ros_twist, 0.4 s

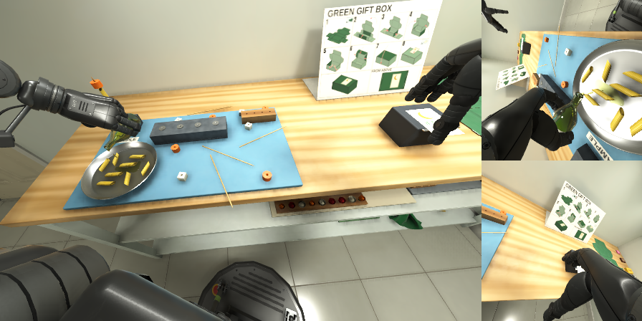R 470 -178 214, 0 0 -100, 100 0 0, 96, tips 15 -12 123, 21 106 124, 4 106 125, -13 107 122, -28 104 102. L 370 488 101, 47 26 -85, -23 96 17, 41, tips 16 -17 124, 24 -72 125, 6 -74 125, -10 -43 56, -22 -42 51. Base. Head 20 43. Camera 151 30 396, 57 25 -79, 34 -94 -6

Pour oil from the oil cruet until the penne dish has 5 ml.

right_twist: {linear: {x: 0.001, y: 0.000, z: -0.001}, angular: {x: 0.00, y: 0.00, z: 0.00}}
right_gripper: {position: 0.096}
right_thumb: {thumb_x: 0.000, thumb_y: 0.000, thumb_z: 0.000}
right_index: {index_x: 0.000, index_y: 0.000, index_z: 0.000}
right_middle: {middle_x: 0.000, middle_y: 0.000, middle_z: 0.000}
right_ring: {ring_x: 0.000, ring_y: 0.000, ring_z: 0.000}
right_little: {little_x: 0.000, little_y: 0.000, little_z: 0.000}
left_twist: {linear: {x: 0.000, y: -0.001, z: 0.000}, angular: {x: -0.05, y: 0.17, z: 0.00}}
left_gripper: {position: 0.026}
left_thumb: {thumb_x: 0.000, thumb_y: 0.000, thumb_z: 0.000}
left_index: {index_x: 0.000, index_y: 0.000, index_z: 0.000}
left_middle: {middle_x: -0.002, middle_y: -0.003, middle_z: 0.000}
left_ring: {ring_x: 0.000, ring_y: 0.000, ring_z: 0.000}
left_little: {little_x: 0.000, little_y: 0.000, little_z: 0.000}
cmd_vel: {linear: {x: 0.000, y: 0.000}, angular: {z: 0.000}}
head: {pan: 0.00, tilt: 0.00}
